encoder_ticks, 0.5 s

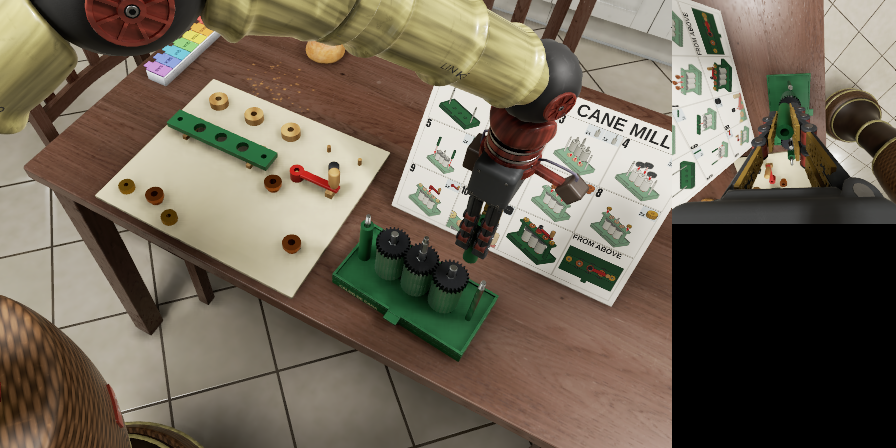R joints 4 38 17 69 0 55 -123, 745 -52 221, 0 1 -100, -88 -48 0, 20. Torso joints 258. Camera 356 -373 898, 26 51 -82, 90 -44 1
2098,2484,2245,2837,2053,2670,645,20,258

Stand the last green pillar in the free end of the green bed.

2129,2497,2243,2823,2050,2672,617,14,258
